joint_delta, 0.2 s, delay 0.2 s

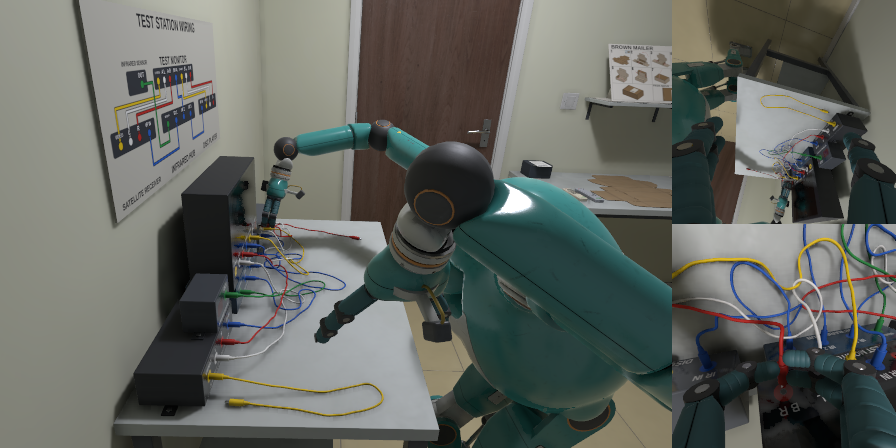R joints 121 85 -98 83 118 -65 -71, 605 -339 112, 20 27 -94, -2 96 27, 4, tips 0 -13 130, 12 7 130, -12 9 132. L joints 143 123 -84 109 -48 102 44, 350 386 298, 12 -41 -90, 96 26 1, 126, tips 0 75 145, 12 -74 147, -12 -74 147. Torso joints 382. Base. Camera 418 820 613, -1 -92 -38, -100 0 4

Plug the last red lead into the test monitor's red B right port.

R494480506465506493486496t500513492i500491494m500488493 B500500500
